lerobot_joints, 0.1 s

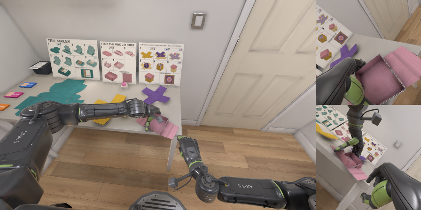R joints 36 45 -94 130 -41 -74 91, 376 -70 821, 56 16 -82, 79 21 58, 17, tips 15 25 124, 15 69 125, 6 44 74, -10 40 66, -21 39 60. L joints 71 36 -92 104 41 -57 56, 501 73 819, -1 1 -100, -91 42 1, 96, tips 16 25 115, 21 -106 123, 4 -103 125, -12 -102 122, -28 -101 104. Torso joints 402. Base. Head 6 46. Camera 102 8 1372, 69 7 -72, 10 -99 0
{"right_j1.pos": 35.6, "right_j2.pos": 44.7, "right_j3.pos": -94.3, "right_j4.pos": 130.3, "right_j5.pos": -40.7, "right_j6.pos": -73.8, "right_j7.pos": 91.5, "right_grip.pos": 17, "right_thumb_x.pos": 14.6, "right_thumb_y.pos": 25.0, "right_thumb_z.pos": 123.9, "right_index_x.pos": 15.3, "right_index_y.pos": 69.3, "right_index_z.pos": 125.2, "right_middle_x.pos": 5.9, "right_middle_y.pos": 43.8, "right_middle_z.pos": 74.1, "right_ring_x.pos": -9.9, "right_ring_y.pos": 40.0, "right_ring_z.pos": 66.0, "right_little_x.pos": -20.9, "right_little_y.pos": 39.5, "right_little_z.pos": 59.6, "left_j1.pos": 70.6, "left_j2.pos": 36.4, "left_j3.pos": -92.4, "left_j4.pos": 103.5, "left_j5.pos": 41.2, "left_j6.pos": -56.5, "left_j7.pos": 56.0, "left_grip.pos": 100, "left_thumb_x.pos": 15.5, "left_thumb_y.pos": 25.0, "left_thumb_z.pos": 115.2, "left_index_x.pos": 20.9, "left_index_y.pos": -106.0, "left_index_z.pos": 123.2, "left_middle_x.pos": 4.1, "left_middle_y.pos": -103.4, "left_middle_z.pos": 125.2, "left_ring_x.pos": -12.4, "left_ring_y.pos": -102.0, "left_ring_z.pos": 121.7, "left_little_x.pos": -27.9, "left_little_y.pos": -100.9, "left_little_z.pos": 103.7, "t1.pos": 402.2, "forward.pos": 0.0, "left.pos": 0.0, "turn_left.pos": 0.0, "pan.pos": 5.9, "tilt.pos": 46.0}

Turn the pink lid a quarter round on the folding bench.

{"right_j1.pos": 35.6, "right_j2.pos": 44.7, "right_j3.pos": -94.3, "right_j4.pos": 130.2, "right_j5.pos": -40.6, "right_j6.pos": -73.7, "right_j7.pos": 91.5, "right_grip.pos": 18, "right_thumb_x.pos": 14.4, "right_thumb_y.pos": 25.6, "right_thumb_z.pos": 124.0, "right_index_x.pos": 15.2, "right_index_y.pos": 68.8, "right_index_z.pos": 125.1, "right_middle_x.pos": 5.8, "right_middle_y.pos": 44.0, "right_middle_z.pos": 74.3, "right_ring_x.pos": -9.9, "right_ring_y.pos": 40.0, "right_ring_z.pos": 65.3, "right_little_x.pos": -21.4, "right_little_y.pos": 39.5, "right_little_z.pos": 58.9, "left_j1.pos": 74.1, "left_j2.pos": 37.5, "left_j3.pos": -95.5, "left_j4.pos": 98.7, "left_j5.pos": 56.1, "left_j6.pos": -44.2, "left_j7.pos": 31.6, "left_grip.pos": 100, "left_thumb_x.pos": 14.5, "left_thumb_y.pos": 24.0, "left_thumb_z.pos": 116.2, "left_index_x.pos": 21.0, "left_index_y.pos": -104.8, "left_index_z.pos": 123.7, "left_middle_x.pos": 4.1, "left_middle_y.pos": -102.9, "left_middle_z.pos": 125.2, "left_ring_x.pos": -12.5, "left_ring_y.pos": -102.5, "left_ring_z.pos": 121.7, "left_little_x.pos": -28.0, "left_little_y.pos": -101.0, "left_little_z.pos": 103.5, "t1.pos": 402.2, "forward.pos": 0.0, "left.pos": 0.0, "turn_left.pos": 0.0, "pan.pos": 5.9, "tilt.pos": 46.0}
